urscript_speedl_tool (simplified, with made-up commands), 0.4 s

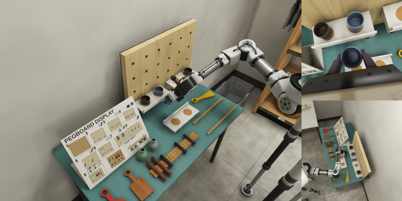R 118 897 932, -37 85 37, 71 0 70, 56. Base. Camera 1801, 1 70 72, 100 -1 0

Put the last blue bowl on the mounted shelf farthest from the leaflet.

speedl(in_tool([0.086, 0.211, -0.018, 0.00, 0.00, 0.00]), a=5)
rq_move(149)
set_base([0.000, 0.000, 0.000])
